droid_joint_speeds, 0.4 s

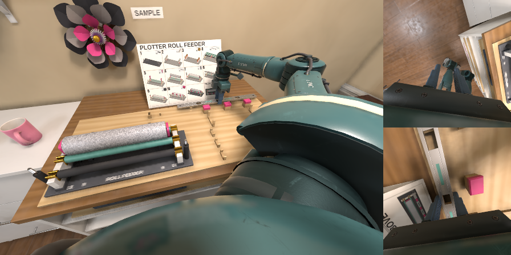R joints 81 78 -89 68 -89 82 -68, 426 -598 880, 0 0 -100, -85 52 -1, 30. L joints 106 79 -83 124 -74 107 68, 331 331 1051, 0 0 -100, 34 -94 0, 32. Torso joints 366. Base. Head -45 45. Camera 87 -57 1296, 50 -50 -71, -71 -71 0

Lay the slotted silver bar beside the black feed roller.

[0.13, 0.09, 0.09, 0.35, -0.07, 0.21, 0.26, 1.00, 0.00, 0.01, 0.00, 0.00, 0.00, 0.00, 0.00, 0.71, 0.000, 0.000, 0.000, 0.000, 0.00, 0.00]
